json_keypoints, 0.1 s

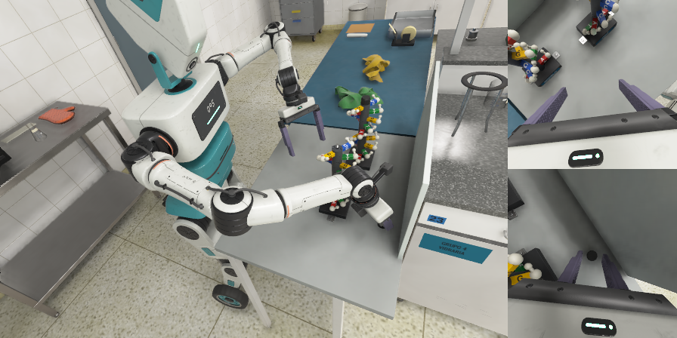R 665 -102 38, 32 27 -91, 64 -77 0, 48. L 405 145 110, 23 -23 -95, -71 -71 0, 128. Base. Camera 575 -639 780, -34 65 -68, 94 29 -20
{"right": {"points": [626.7, -134.4, 146.8, 643.8, -75.8, 38.0, 687.2, -127.7, 37.9]}, "left": {"points": [377.3, 172.9, 223.4, 352.7, 92.7, 110.2, 456.8, 197.3, 109.7]}, "base": [0.0, 0.0, 0.000]}

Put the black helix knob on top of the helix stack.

{"right": {"points": [631.4, -129.8, 130.7, 648.7, -71.2, 22.0, 692.0, -123.1, 22.0]}, "left": {"points": [377.4, 173.1, 223.3, 352.8, 92.8, 110.2, 456.9, 197.4, 109.6]}, "base": [-0.2, 0.0, 0.000]}
